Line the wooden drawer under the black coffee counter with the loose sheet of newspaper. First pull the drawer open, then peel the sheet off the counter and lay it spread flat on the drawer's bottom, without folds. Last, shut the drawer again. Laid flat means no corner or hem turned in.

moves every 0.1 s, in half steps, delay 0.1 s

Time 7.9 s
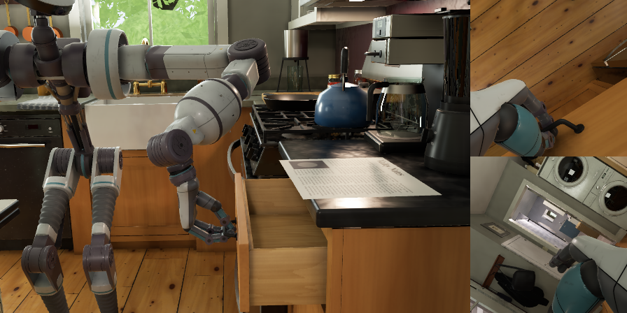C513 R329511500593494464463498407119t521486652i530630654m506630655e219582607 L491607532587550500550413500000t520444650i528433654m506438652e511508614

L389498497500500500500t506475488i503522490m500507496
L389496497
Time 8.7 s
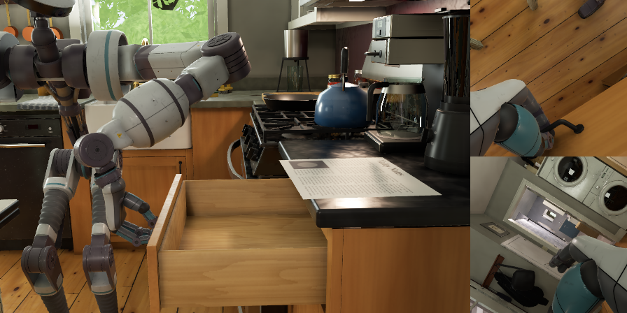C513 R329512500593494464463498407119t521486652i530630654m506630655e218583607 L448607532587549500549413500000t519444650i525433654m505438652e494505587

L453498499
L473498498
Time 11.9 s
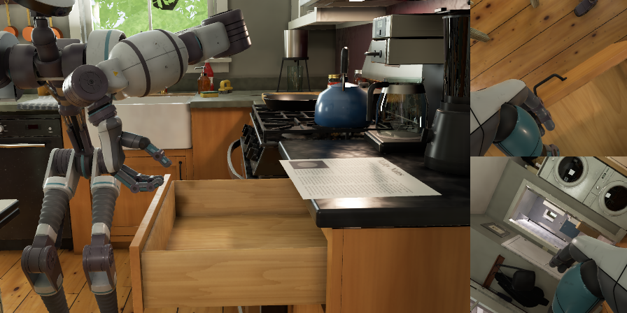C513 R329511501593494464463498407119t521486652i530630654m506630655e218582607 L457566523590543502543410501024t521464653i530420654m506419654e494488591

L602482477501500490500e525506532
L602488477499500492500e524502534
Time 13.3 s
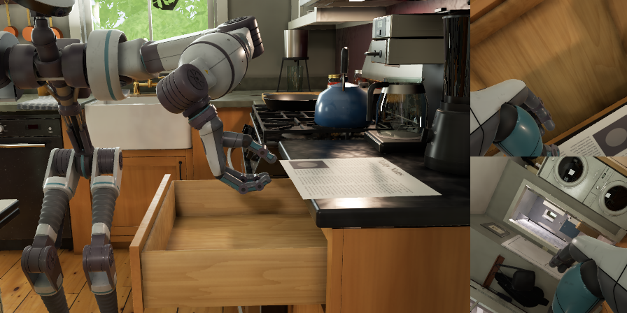C513 R329511500593494464463498407119t521486652i530630654m506630655e218582607 L515563510595531505531405501024t521464653i530420654m506419654e504492605

L520506501
L541514501
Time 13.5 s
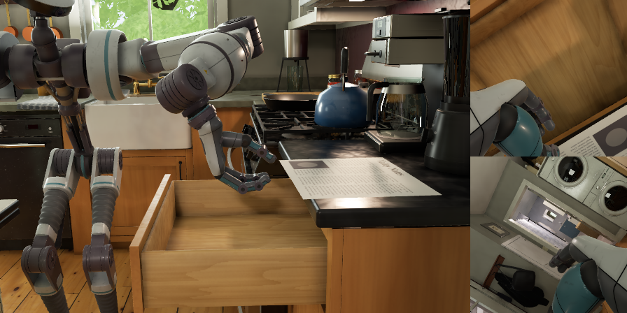C513 R329511500593494464463498407119t521486652i530630654m506630655e218582607 L515563510595531504531405501024t521464653i530420654m506419654e504492605

L554518502
L554516502
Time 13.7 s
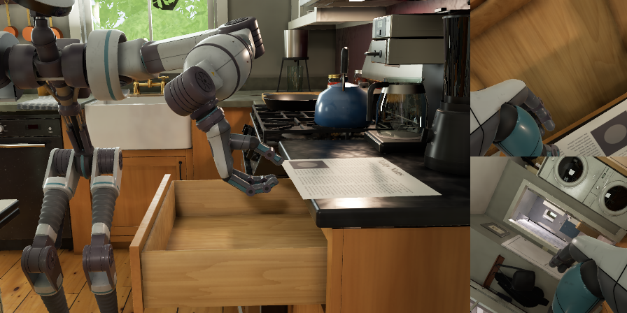C513 R329511500593494464463498407119t521486652i530630654m506630655e218582607 L520564510595531505531405501024t521464653i530420654m506419654e505492606

L544514501
L533510502
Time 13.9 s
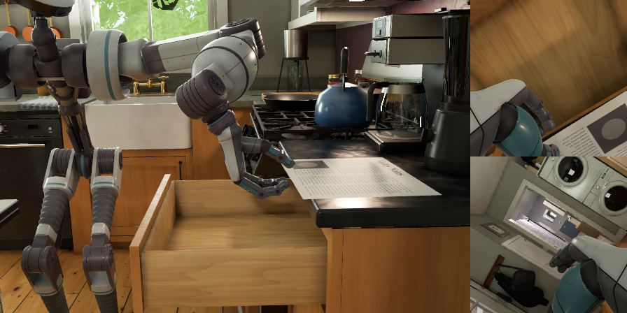C513 R329511500593494464463498407119t521486652i530630654m506630655e218582607 L526566510595531505531405501024t521464653i530420654m506419654e506493607

L518506500
hold
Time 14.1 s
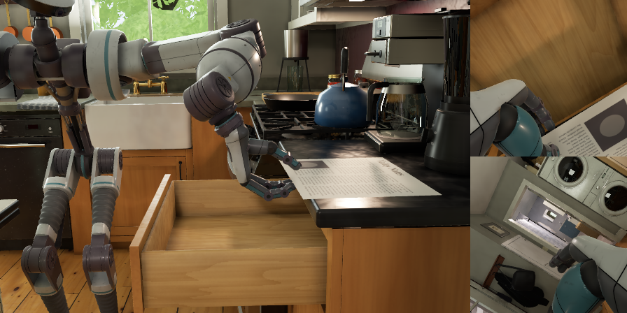C513 R329511500593494464463498407119t521486652i530630654m506630655e218582607 L529567511595531505531405501024t521464653i530420654m506419654e506494608

hold
Lt500499500m500501500
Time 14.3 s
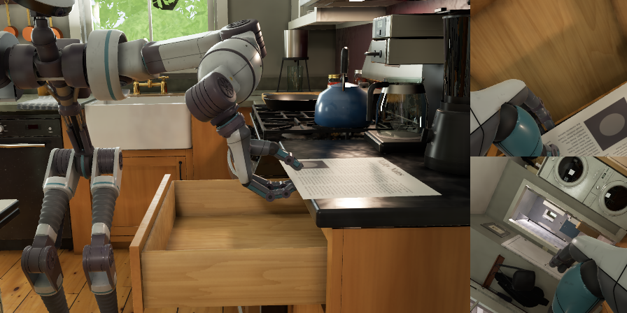C513 R329511500593494464463498407119t521486652i530630654m506630655e218582607 L529567510595531505531405501024t521464653i530420654m506419654e506494608

Lt500496500i500504500m500504500
Lt500496500m500504500
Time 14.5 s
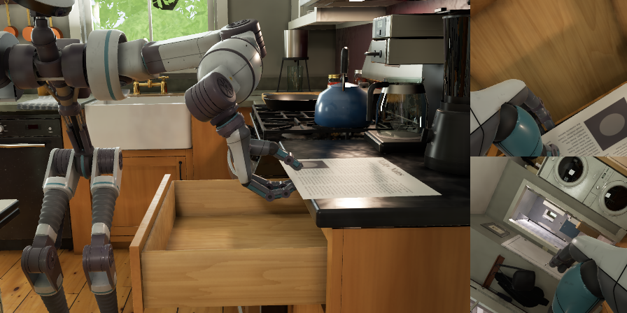C513 R329511500593494464463498407119t521486652i530630654m506630655e218582607 L529567510595531504531405501023t521464653i530420654m506420654e506494608

Lt500496500i500504500m500505500
Lt500496500i500504500m500505500
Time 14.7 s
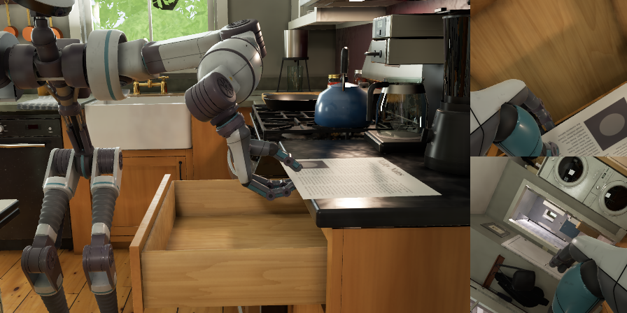C513 R329511500593494464463498407119t521486652i530630654m506630655e218582607 L529567510595531504531405501017t521461653i530423654m506423654e506494608

Lt500496500i500504500m500505500
Lt500496500i500504500m500505500
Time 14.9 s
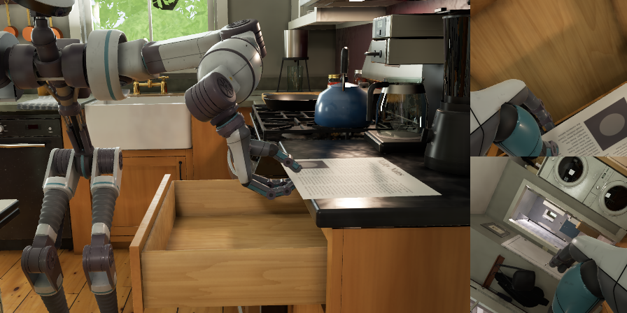C513 R329511500593494464463498407119t521486652i530630654m506630655e218582607 L529567510595531504531405501012t522459653i530426654m506427654e506494608

Lt500496500i500504500m500505500
Lt500496500i500504500m500505500
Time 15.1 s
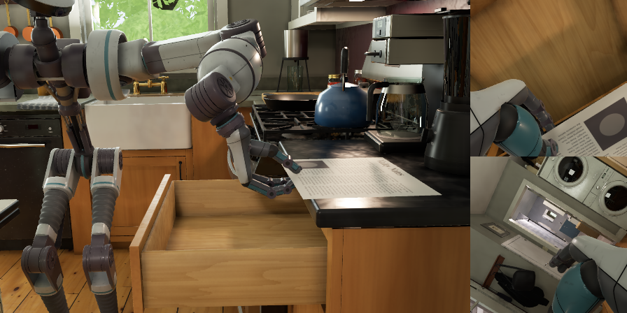C513 R329511500593494464463498407119t521486652i530630654m506630655e218582607 L529567510595531504531405501007t522456653i530428654m506429654e506494608

Lt500496500i500504500m500505500
Lt500496500i500505500m500506500
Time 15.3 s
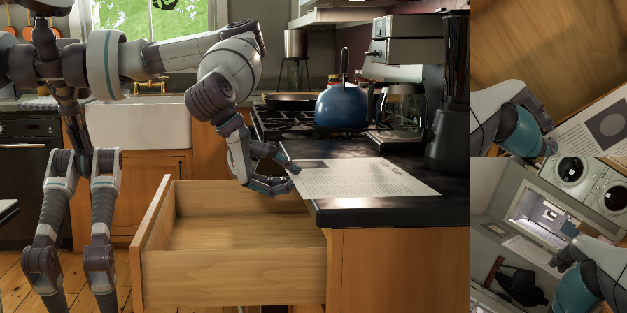C513 R329511500593494464463498407119t521486652i530630654m506630655e218582607 L529567510595531504531405501002t522454653i530431654m506431655e506494608

Lt500496500i500505500m500506499
Lt500495500i500505500m500507499
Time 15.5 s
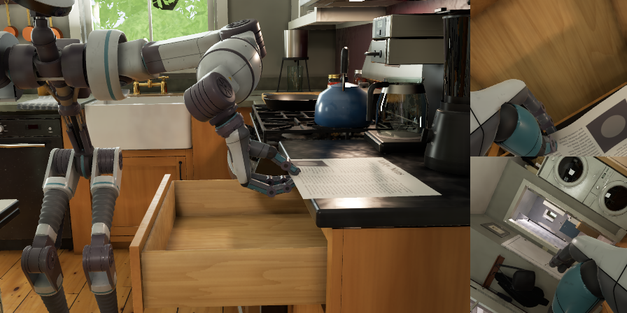C513 R329511500593494464463498407119t521486652i530630654m506630655e218582607 L529567510595531504531405501000t522452653i530433655m506433656e506494608

L504500501498498499500t500494500i500506500
Lt500492499i500506499
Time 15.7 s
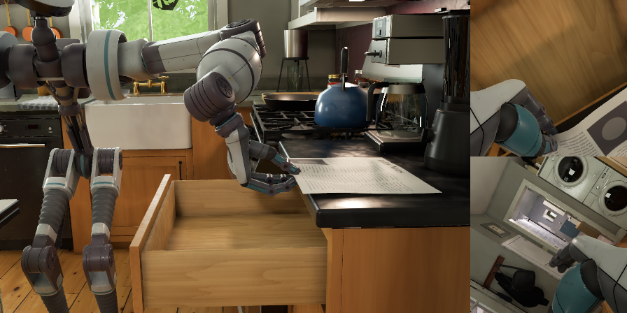C513 R329511500593494464463498407119t521486652i530630654m506630655e218582607 L529567510595531504531405501000t522452655i530434656m505435656e506494608

Lt500493498
L504498501t500490497i499508498m501506498
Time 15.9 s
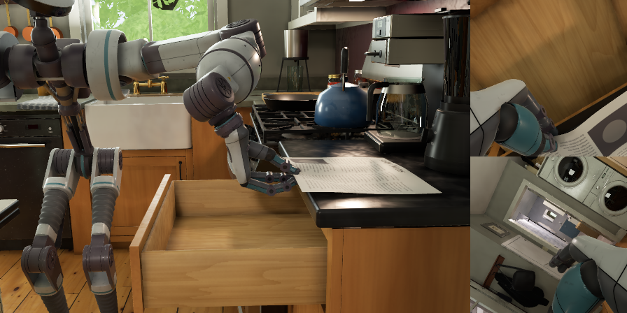C513 R329511500593494464463498407119t521486652i530630654m506630655e218582607 L528567510595531504531405501000t522452655i530434656m505435656e506494608

L496492505500500500500
L483484507502500501500m500505498
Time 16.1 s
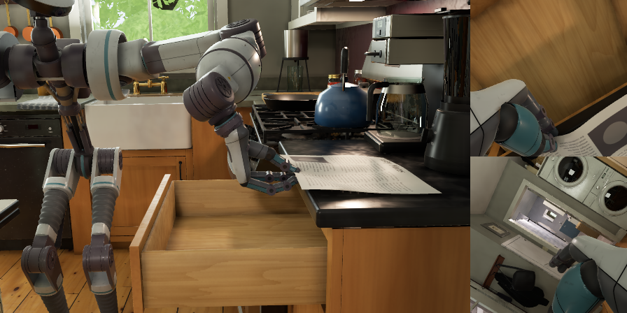C513 R329511500593494464463498407119t521486652i530630654m506630655e218582607 L528567511595531504531405501000t521452655i530435656m506437656e506494608

L471476509502502501500e503498505
L461470511503502503500
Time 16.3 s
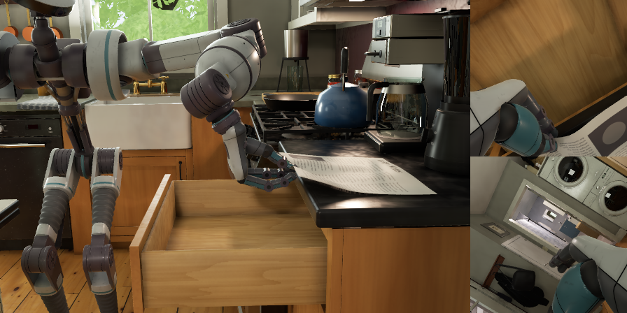C513 R329511500593494464463498407119t521486652i530630654m506630655e218582607 L526565511595532504532405501000t521452655i530436655m506437656e507493608

L457472513
L453476515504500501500
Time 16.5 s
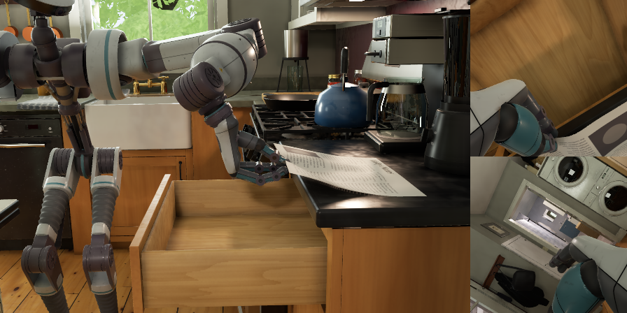C513 R329511500593494464463498407119t521486652i530630654m506630655e218582607 L522561513595532503533405499000t521452655i530436655m505437656e507493609

L449482517504502501500
L440488520
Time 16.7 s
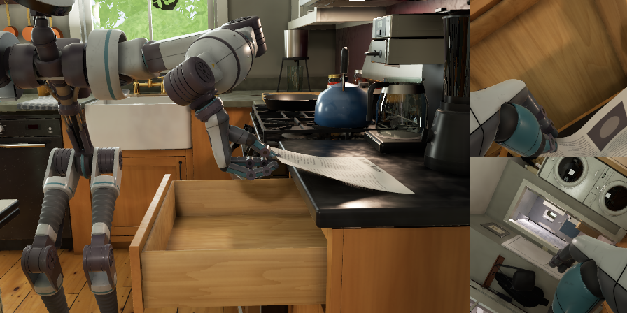C513 R329511500593494464463498407119t521486652i530630654m506630655e218582607 L515559515594533503533406498000t521452655i530436655m505437656e507491610

L432494523503502503500e498498499
L425498525e497500495
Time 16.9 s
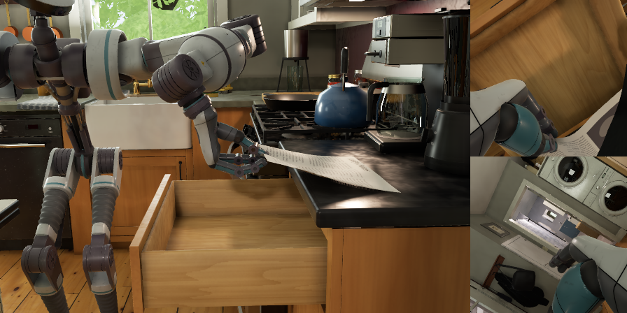C513 R329511500593494464464498407119t521486652i530630654m506630655e218582607 L509558517594533502533406497000t521452655i530436655m505437656e507490610

L424502527503500503500e494498489
L421502527503502503500e492492488
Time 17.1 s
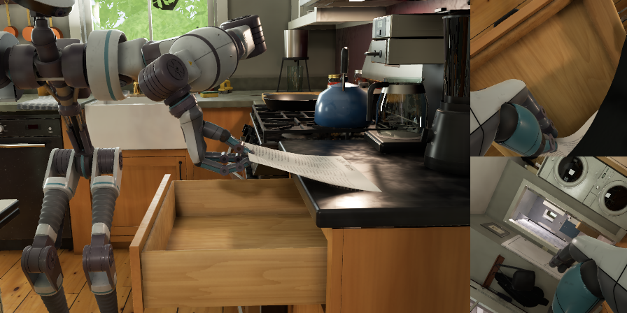C513 R329511500593494464463498407119t521486652i530630654m506630655e218582607 L501558519594534502534406496000t521452655i530436655m505437656e507491609

L421504527503502503500e490496484
L421502527503502503500
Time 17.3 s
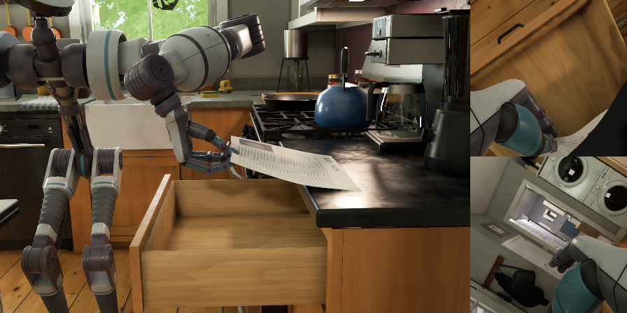C513 R329511500593494464463498407119t521486652i530630654m506630655e218582607 L491558523594535501535406494000t521452655i530436655m505438656e506490608

L421504527506500502500
L422502526506500502500
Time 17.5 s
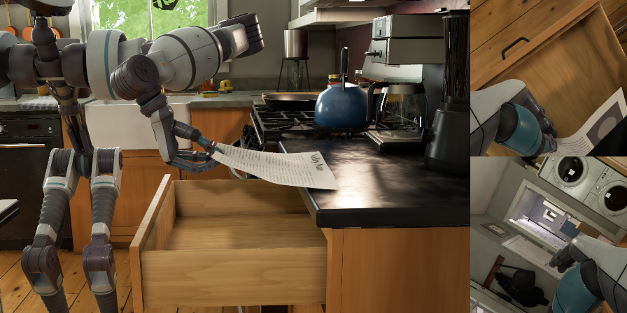C513 R329511500593494464463498407119t521486652i530630654m506630655e218582607 L484559525594535501535407493000t521452655i530436655m505438656e505489607

L427502524503502503500
L435502523e487496481
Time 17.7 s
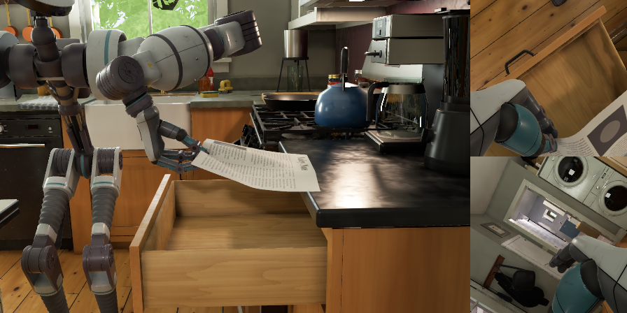C513 R329511500593494464463498407119t521486652i530630654m506630655e218582607 L476559528593536501536407491000t521452655i530436655m505438656e503488604

L446502520503500503500e489498482
L459502514e489502482
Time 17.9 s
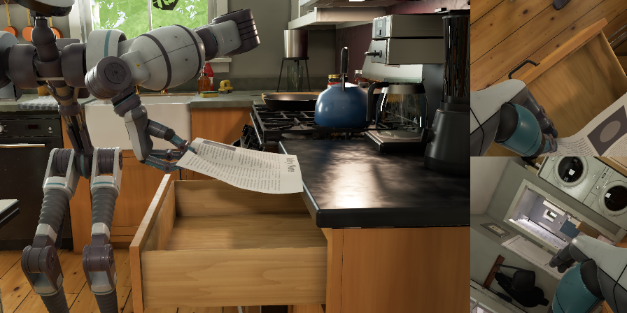C513 R329511500593494464463498407119t521486652i530630654m506630655e218582607 L469559531593536500536407491000t521452655i530436655m505438656e501487601

L478500507e495498493
L493502502
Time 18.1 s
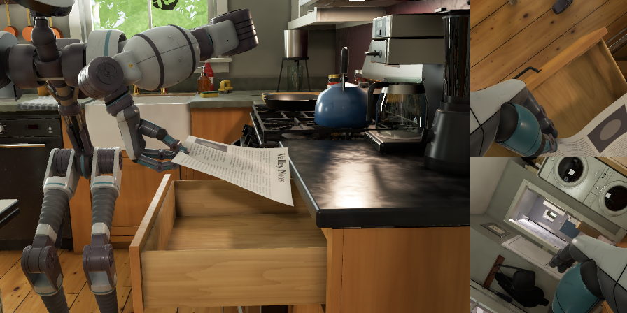C513 R329511500593494464463498407119t521486652i530630654m506630655e218582607 L465559532593537500537408490000t521452655i530436655m505437656e500487600

hold
hold
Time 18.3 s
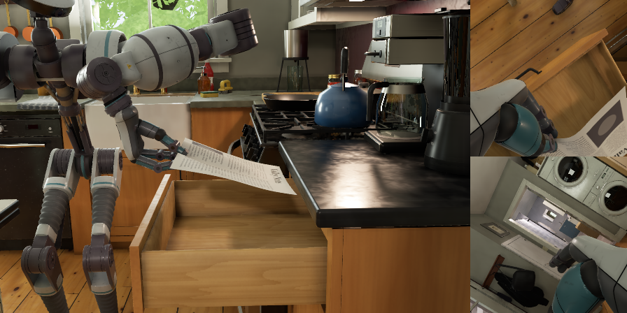C513 R329511500593494464463498407119t521486652i530630654m506630655e218583607 L465559532593537501537408490000t521452655i530436655m505437656e500487599

hold
hold
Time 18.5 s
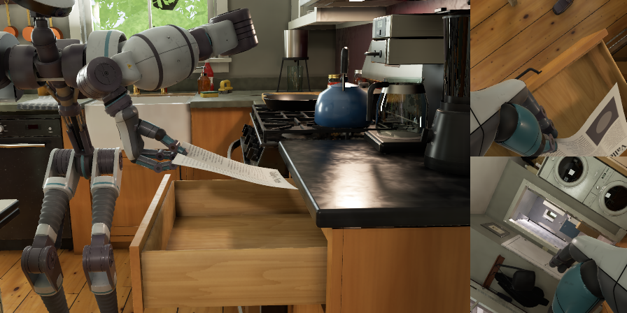C513 R329511500593494464463498407119t521486652i530630654m506630655e218583607 L465559532593537501537408490000t521452655i530436655m505437656e500487599

hold
hold
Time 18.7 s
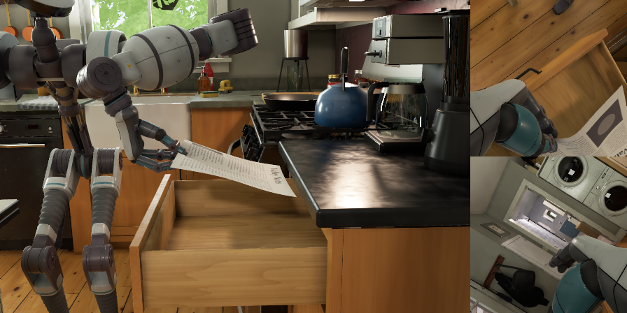C513 R329511500593494464463498407119t521486652i530630654m506630655e218583607 L465559532593537501537408490000t521452655i530436655m505437656e500487599

hold
hold
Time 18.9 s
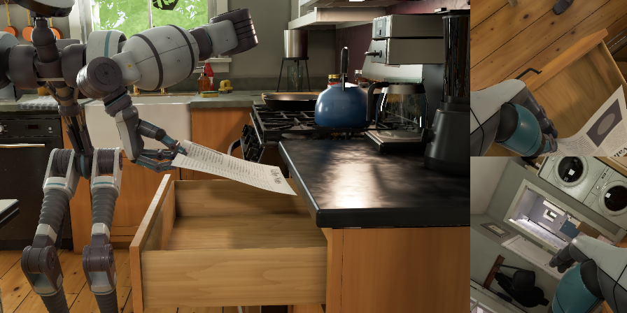C513 R329511500593494464463498407119t521486652i530630654m506630655e218583607 L465559532593537501537408490000t521452655i530436655m505437656e500487599

hold
hold
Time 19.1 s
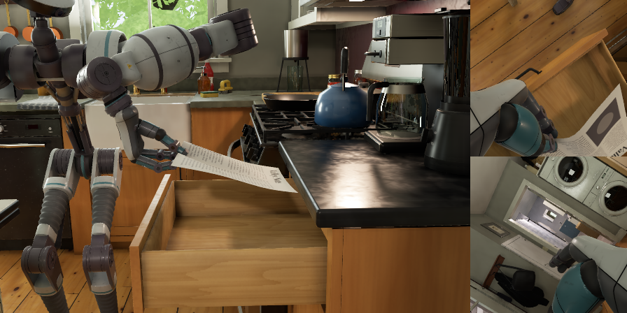C513 R329511500593494464463498407119t521486652i530630654m506630655e218583607 L465559532593537501537408490000t521452655i530436655m505437656e500487599

hold
hold
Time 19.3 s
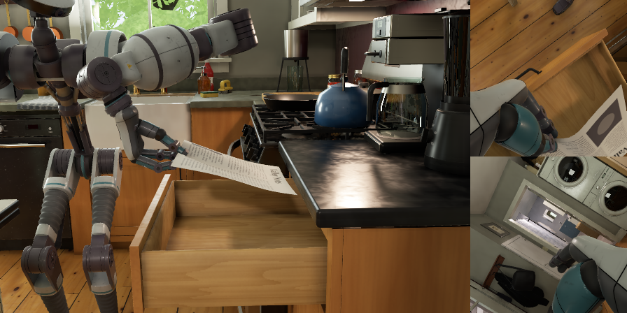C513 R329511500593494464463498407119t521486652i530630654m506630655e218583607 L465559532593537501537408490000t521452655i530436655m505437656e500487599

L506516500499500504500
L511534499501500508500
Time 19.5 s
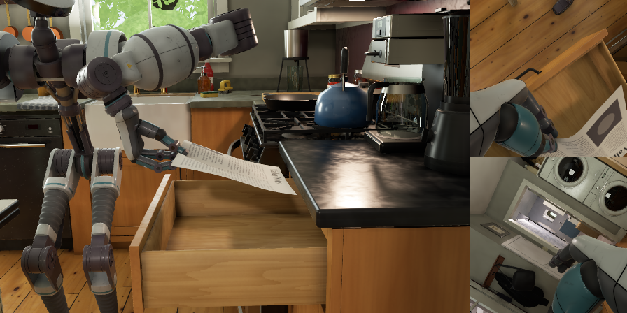C513 R329511500593494464463498407119t521486652i530630654m506630655e218583607 L465560532593538501537408490000t521452655i530436655m505437656e500487599

L518550500501500511500
L523558501500500513500
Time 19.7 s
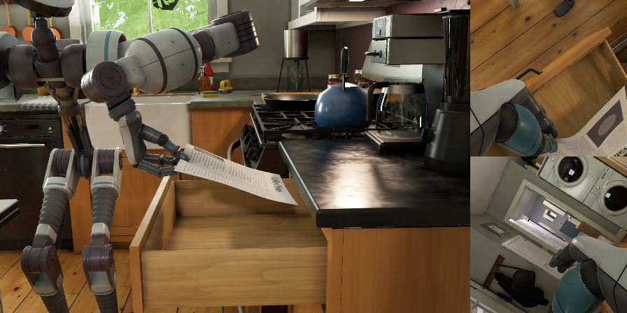C513 R329511500593494464463498407119t521486652i530630654m506630655e218583607 L466564532591541501541409490000t521452655i530436655m505437656e501488600

L531558501500500513500
L540554500498500511500e522534527
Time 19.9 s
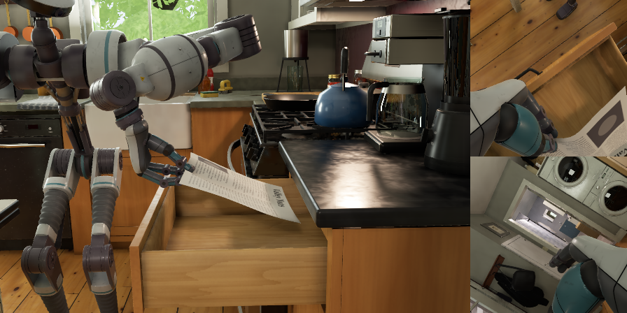C513 R329511500593494464463498407119t521486652i530630654m506630655e218583607 L469571532589545501545411490000t521452655i530436655m505437656e502491602

L547548501
L551544502496500505500t501489497
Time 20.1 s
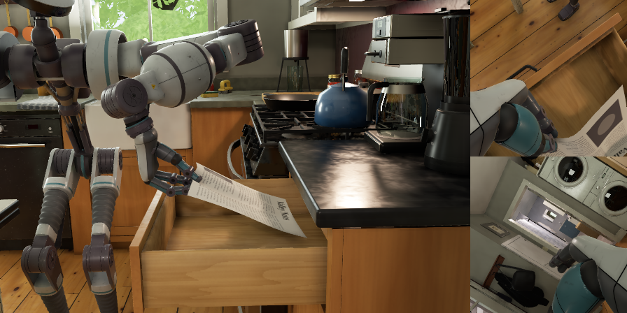C513 R329511500593494464463498407119t521486652i530630654m506630655e218582607 L473577532588548501548413490000t521452655i530436655m505437656e505494605

L555542500
L554542502496500502500
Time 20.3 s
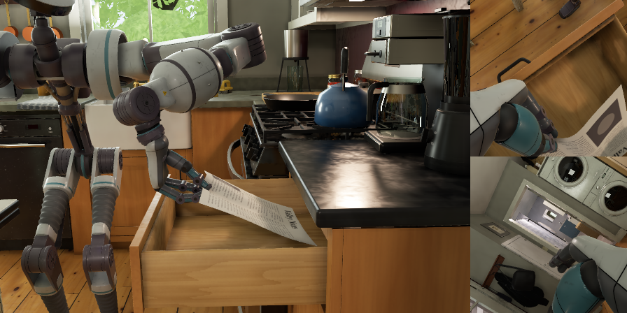C513 R329511500593494464463498407119t521486652i530630654m506630655e218582607 L480583532587549501549413492000t521452655i530436655m505437656e508497609

L550542501
L543542500497498500500
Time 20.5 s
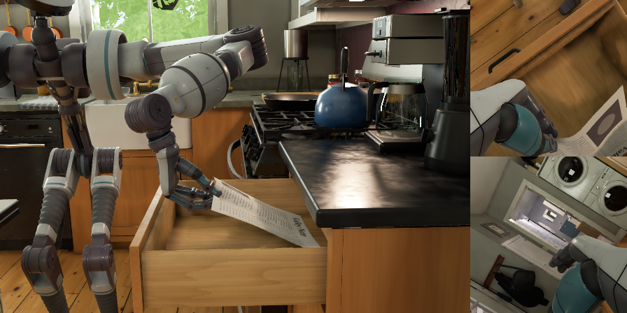C513 R329511500593494464463498407119t521486652i530630654m506630655e218582607 L485586532587550501549413493000t521452655i530436655m505437656e509498611

L538542499496498499500
L534542500496498499500e509520511
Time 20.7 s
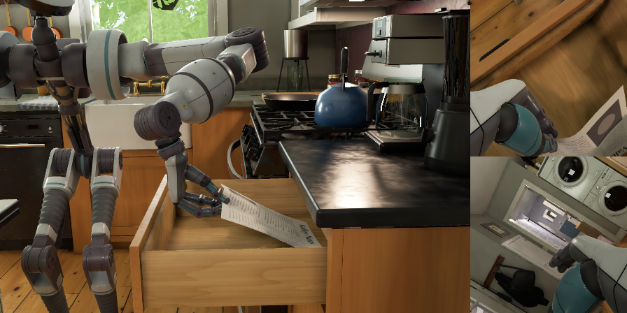C513 R329511500593494464463498407119t521486652i530630654m506630655e218582607 L489591532587549501549413494000t521452655i530436655m505437656e509500612

L528542501496498499500e505522510
L523542501494500498500
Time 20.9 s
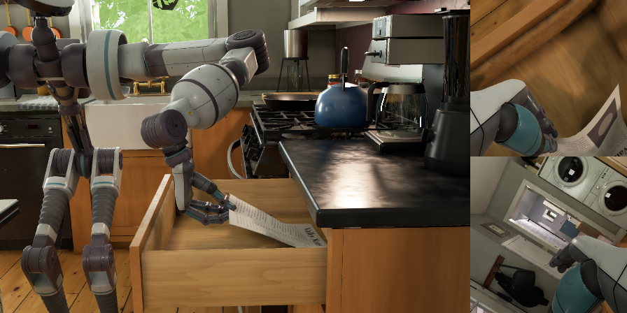C513 R329511500593494464463498407119t521486652i530630654m506630655e218582607 L493596532587549502549413496000t521452655i530436655m505438656e510501613

L516540500494500498500
L510538501
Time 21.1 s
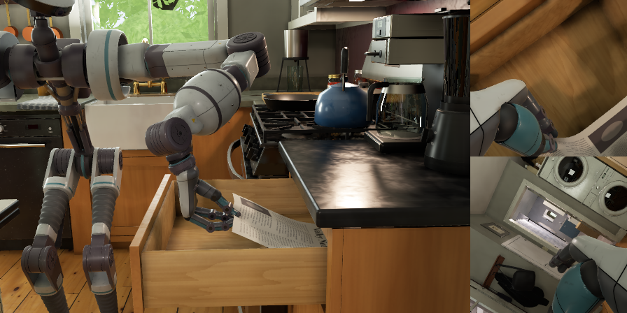C513 R329511500593494464463498407119t521486652i530630654m506630655e218582607 L495600532588548501548412498000t521452655i530436655m505438656e510503614

L507534501497498497500
L504532501
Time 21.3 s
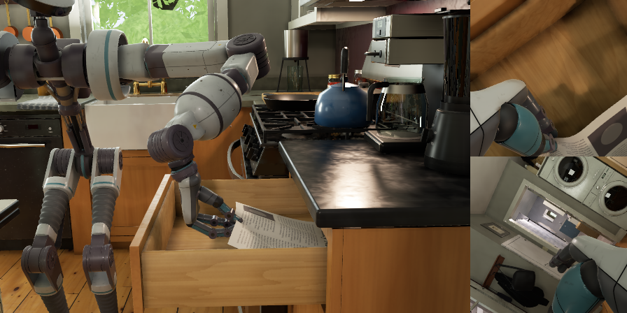C513 R329511500593494464463498407119t521486652i530630654m506630655e218582607 L496605532588547501547412499000t521452655i530436655m505438656e510505613

L503518500
hold
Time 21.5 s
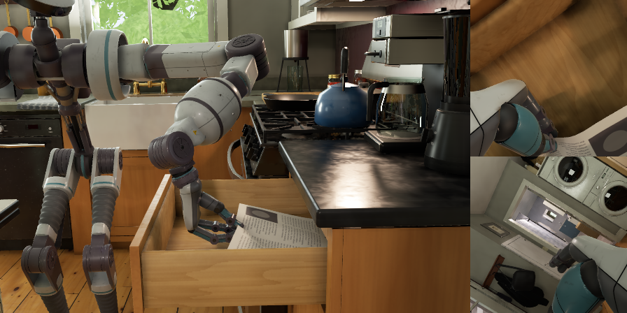C513 R329511500593494464463498407119t521486652i530630654m506630655e218582607 L497607532588547501547412500000t521452655i530436655m505438656e510505612

hold
hold
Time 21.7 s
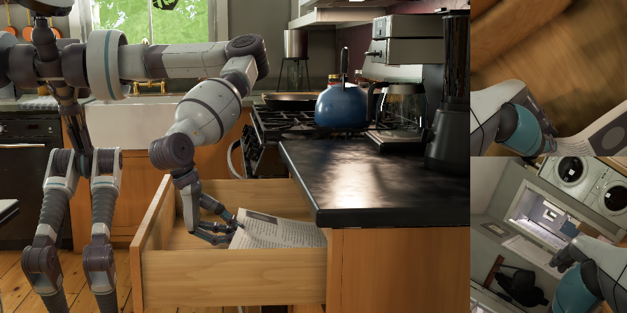C513 R329511500593494464463498407119t521486652i530630654m506630655e218582607 L497607532588547501547412500000t521452655i530436655m505438656e510505612

hold
hold
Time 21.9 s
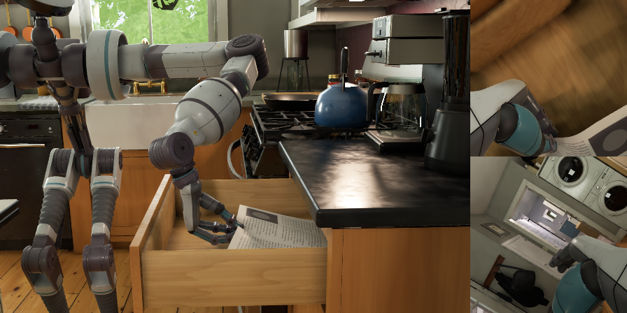C513 R329511500593494464463498407119t521486652i530630654m506630655e218582607 L497607532588547501547412500000t521452655i530436655m505438656e510505612

hold
hold
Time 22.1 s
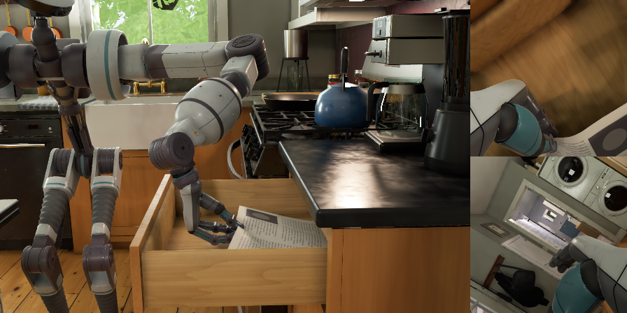C513 R329511500593494464463498407119t521486652i530630654m506630655e218582607 L497607532588547501547412500000t521452655i530436655m505438656e510505612

hold
hold
